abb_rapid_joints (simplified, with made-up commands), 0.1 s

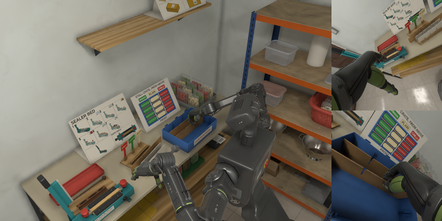R joints 100 70 -123 108 -141 42 -106, 519 -363 76, 13 -1 -99, 98 -13 13, 0, tips 15 42 124, 24 53 125, 6 54 125, -10 38 59, -21 39 52. L joints 51 113 -17 132 106 -74 33, 308 359 345, 0 0 -100, -100 0 0, 96, tips 15 12 123, 21 -106 124, 4 -106 125, -13 -107 122, -28 -104 102. Torso joints 403. Base. Camera -273 990 1361, 48 -64 -60, -81 -58 -4
T_ROB_R: MoveAbsJ [100.3,70.2,-122.8,108.0,-140.8,42.3,-106.0], v10, fine, tool0;
T_ROB_R: g_MoveTo 0.0;
T_ROB_R: Set_thumb [14.7,41.9,123.5];
T_ROB_R: Set_index [23.9,53.1,125.4];
T_ROB_R: Set_middle [6.1,53.7,124.7];
T_ROB_R: Set_ring [-10.2,37.8,58.9];
T_ROB_R: Set_little [-21.3,39.5,52.4];
T_ROB_L: MoveAbsJ [50.5,113.2,-16.7,131.6,106.1,-73.8,33.2], v10, fine, tool0;
T_ROB_L: g_MoveTo 96.0;
T_ROB_L: Set_thumb [15.0,12.0,123.1];
T_ROB_L: Set_index [21.1,-105.7,124.2];
T_ROB_L: Set_middle [4.0,-106.2,125.3];
T_ROB_L: Set_ring [-12.6,-106.9,121.5];
T_ROB_L: Set_little [-28.2,-104.4,102.2];
Set_torso [402.8];
Set_base [0.0,0.0,0.0];

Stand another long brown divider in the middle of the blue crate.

T_ROB_R: Set_thumb [13.7,41.9,123.5];
T_ROB_R: Set_index [23.9,52.1,125.4];
T_ROB_R: Set_middle [6.1,52.7,124.7];
T_ROB_R: Set_ring [-10.4,37.7,59.0];
T_ROB_R: Set_little [-21.0,39.5,52.2];
Set_base [0.0,-0.1,0.0];
